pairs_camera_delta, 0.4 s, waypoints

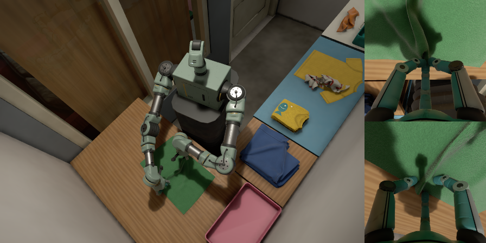R -128 410 1411, 16 44 88, 72 55 -41, 39, tips 0 -27 146, 24 14 147, -24 14 147. L 26 213 1432, 16 45 88, -96 -13 24, 1, tips 0 15 145, 6 -3 145, -4 -1 147. Base. Camera 2204, -16 -45 -88

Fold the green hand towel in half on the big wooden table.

R: position x=+1 y=+2 z=+5 thumb thumb_x=+0 thumb_y=+0 thumb_z=+0 index index_x=+0 index_y=+0 index_z=+0 middle middle_x=+0 middle_y=+0 middle_z=+0 | L: position x=+0 y=+0 z=+0 grip=+31 thumb thumb_x=+0 thumb_y=-24 thumb_z=-15 index index_x=-29 index_y=+16 index_z=-26 middle middle_x=+34 middle_y=+19 middle_z=-33 | base forward=+0 left=+0 turn_left=+0.0
